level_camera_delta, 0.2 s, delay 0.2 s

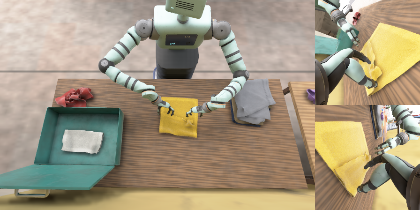R 37 1049 311, 0 87 -50, 100 -1 -3, 58, tips 5 1 104, 18 60 105, 3 83 105. L 227 1051 299, 0 98 -21, 100 -1 -2, 58, tips 5 -1 103, 18 -60 105, 4 -83 105. Base. Camera 1135, -1 94 33, 100 1 0

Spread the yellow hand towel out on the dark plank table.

R500500503507521492479t507515500i500499500m500485500 L492500493503494501501t508497501i500485500m500508500 B500500500
